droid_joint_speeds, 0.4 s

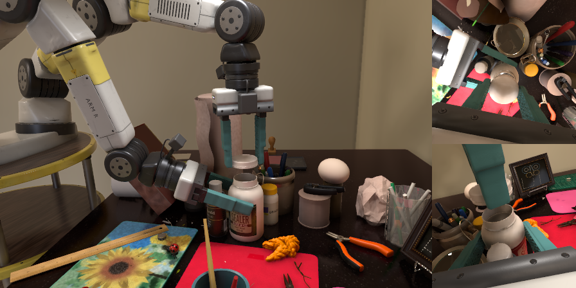R joints -7 59 2 108 -8 -53 -9, 779 14 83, 88 30 -37, 33 -95 0, 74. L joints -21 65 -25 44 14 75 129, 778 14 172, 0 0 -100, 83 55 0, 54. Camera 963 -561 376, -38 89 -27, 92 38 -5

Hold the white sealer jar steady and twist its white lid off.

[0.00, 0.00, 0.00, -0.01, -0.01, 0.01, 0.00, 0.21, 0.00, 0.00, 0.00, 0.00, 0.00, 0.00, 0.00, 0.59]
